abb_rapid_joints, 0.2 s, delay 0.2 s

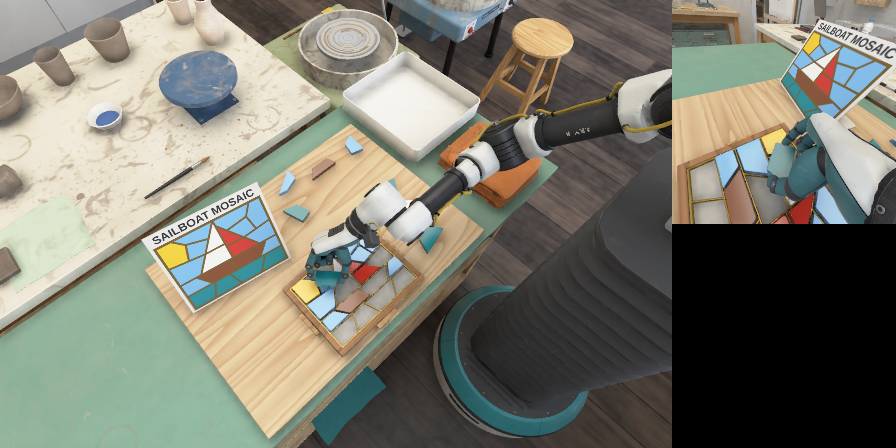R joints 0 40 90 23 -46 66, 495 -484 70, 38 31 -87, 65 -76 1, 31, tips 15 15 124, 15 78 126, 7 45 63, -10 42 56, -22 41 51. Torso joints 460. Base. Camera 701 -212 924, -32 -37 -87, -74 68 -1
MoveAbsJ [-0.2,39.7,90.3,22.5,-46.0,66.2], vmax, fine, tool0;
g_MoveTo 31.4;
Set_thumb [15.0,15.1,124.3];
Set_index [15.5,77.8,125.5];
Set_middle [6.5,45.1,62.5];
Set_ring [-10.3,41.9,56.3];
Set_little [-21.8,41.2,51.4];
Set_torso [460.2];
Set_base [0.0,0.0,0.0];

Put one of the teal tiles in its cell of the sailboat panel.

MoveAbsJ [11.7,37.2,83.4,54.5,-52.9,18.0], vmax, fine, tool0;
g_MoveTo 16.5;
Set_thumb [18.0,30.1,122.2];
Set_index [16.7,62.6,122.6];
Set_middle [6.5,44.6,63.2];
Set_ring [-10.3,42.9,55.3];
Set_little [-21.6,41.7,50.9];
Set_base [-0.2,0.0,0.0];
